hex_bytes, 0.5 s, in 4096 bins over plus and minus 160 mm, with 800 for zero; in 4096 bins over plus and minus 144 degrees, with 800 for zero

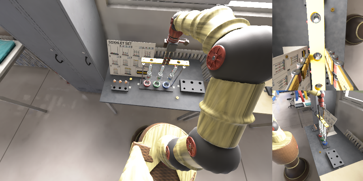R 215 603 521, 0 100 0, -10 0 -100, 39. Base. Camera 1736, 0 91 42, 100 0 0

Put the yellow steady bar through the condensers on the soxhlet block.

8047FA873800800800C46800800800
